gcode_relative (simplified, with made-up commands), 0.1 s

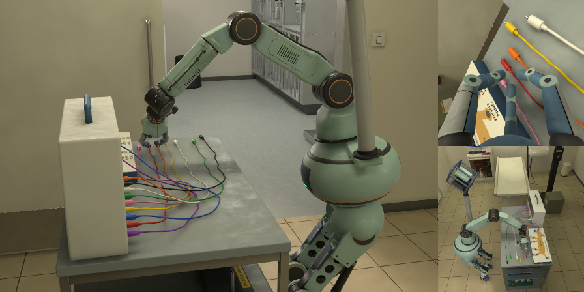R 602 -41 41, 23 -65 -72, -24 68 -69, 24, tips 0 -20 147, 17 10 146, -17 10 147. Base. Camera 329 1868 621, 2 -95 -30, -100 -1 -1

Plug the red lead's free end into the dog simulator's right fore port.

G91 G1 X1.1 Y-1.9 Z-1.0 A0.0 B0.0 C0.8 S23.1
